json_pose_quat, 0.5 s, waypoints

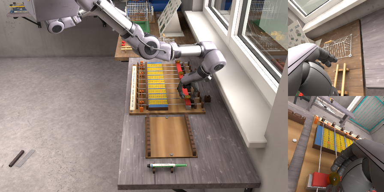R 481 -304 50, 0 0 -100, -59 81 0, 27, tips 15 25 124, 22 68 125, 5 68 125, -11 40 64, -27 38 58. L 487 386 190, 0 0 -100, -100 0 0, 96, tips 15 12 123, 26 -105 124, 5 -106 125, -16 -106 122, -40 -102 103. Base. Camera -245 -1141 743, 43 73 -53, 86 -51 -1
{"right": {"position": [0.481, -0.304, 0.050], "rotation": [0.000, -0.310, 0.951, 0.001], "gripper": 0.027, "thumb": [0.015, 0.025, 0.124], "index": [0.022, 0.068, 0.125], "middle": [0.005, 0.068, 0.125], "ring": [-0.011, 0.040, 0.064], "little": [-0.027, 0.038, 0.058]}, "left": {"position": [0.487, 0.386, 0.190], "rotation": [0.001, -0.706, 0.708, 0.001], "gripper": 0.096, "thumb": [0.015, 0.012, 0.123], "index": [0.026, -0.105, 0.124], "middle": [0.005, -0.106, 0.125], "ring": [-0.016, -0.106, 0.122], "little": [-0.040, -0.102, 0.103]}, "base": [0.000, 0.000, 0.000]}

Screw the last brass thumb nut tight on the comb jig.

{"right": {"rotation": [0.000, -0.231, 0.973, 0.001], "gripper": 0.019, "thumb": [0.015, 0.030, 0.124], "index": [0.022, 0.062, 0.125], "middle": [0.005, 0.064, 0.125], "ring": [-0.011, 0.040, 0.066], "little": [-0.027, 0.038, 0.059]}}
